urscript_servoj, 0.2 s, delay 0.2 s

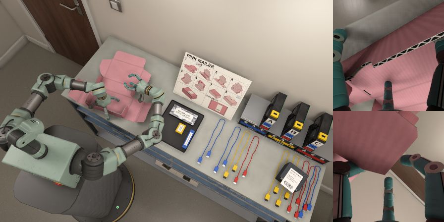R joints 52 32 -49 59 -70 69 63, 645 -121 93, 27 94 -23, -17 28 94, 48, tips 0 -33 146, 28 16 147, -28 16 147. L joints 78 9 -93 91 -134 102 137, 463 -28 15, -1 -1 -100, 6 100 -1, 142, tips 0 83 146, 71 -41 147, -71 -42 147. Torso joints 396. Base. Camera -84 -607 1492, 39 13 -91, 30 -95 0
servoj([0.9054, 0.5612, -0.8476, 1.0286, -1.2154, 1.2056, 1.0951]) # right
rq_move(168) # right
set_thumb([0.000, -0.033, 0.146]) # right
set_index([0.028, 0.016, 0.147]) # right
set_middle([-0.028, 0.016, 0.147]) # right
servoj([1.3579, 0.1601, -1.6240, 1.5910, -2.3372, 1.7874, 2.3955]) # left
rq_move(0) # left
set_thumb([0.000, 0.083, 0.146]) # left
set_index([0.071, -0.041, 0.147]) # left
set_middle([-0.071, -0.042, 0.147]) # left
set_torso([0.396])
set_base([0.000, 0.000, 0.0000])

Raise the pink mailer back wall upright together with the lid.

servoj([0.8735, 0.6491, -0.8486, 1.2053, -1.2134, 1.3108, 0.8968]) # right
rq_move(167) # right
servoj([1.3404, 0.1640, -1.6188, 1.5659, -2.3222, 1.7737, 2.3741]) # left
rq_move(17) # left
set_thumb([0.000, 0.077, 0.148]) # left
set_index([0.070, -0.040, 0.147]) # left
set_middle([-0.070, -0.040, 0.148]) # left
set_base([0.000, 0.000, -0.0002])
